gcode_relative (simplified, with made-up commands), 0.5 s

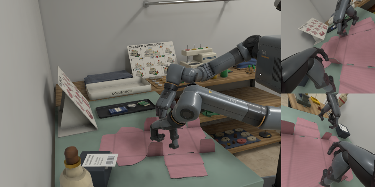R 630 28 83, -4 -8 -100, 73 68 -9, 32, tips 17 13 110, 27 80 111, 6 44 75, -13 40 67. L 695 234 88, 5 -5 -100, -62 78 -8, 33, tips 17 -13 109, 27 -79 111, 6 -44 75, -13 -40 67. Base. Camera 865 1033 581, -11 -94 -33, -99 14 -5

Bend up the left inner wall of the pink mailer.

T1 G91 G1 X-20.2 Y3.5 Z-69.5 A-0.9 B1.5 C4.4 S32.3
T2 G91 G1 X-55.8 Y73.0 Z-32.8 A-0.3 B-0.3 C-2.4 S32.1
T2 M100 (thumb) -0.1 -1.2 0.0
